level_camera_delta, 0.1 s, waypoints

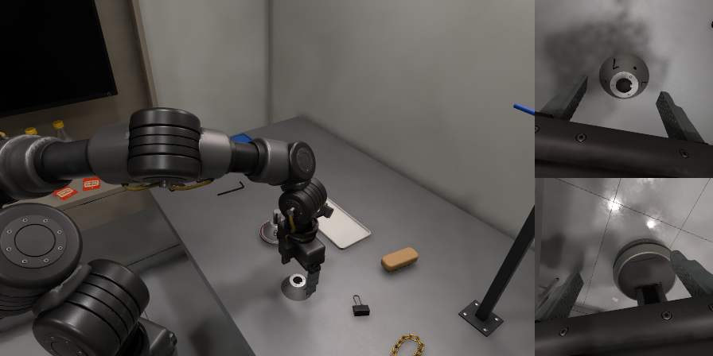R -157 490 195, 0 100 0, -40 0 -92, 110. L 67 624 535, 0 100 0, 51 0 -86, 88. Camera 674, 0 56 83, 100 0 0

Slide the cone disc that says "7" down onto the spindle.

R500500500 L501514500500500500500
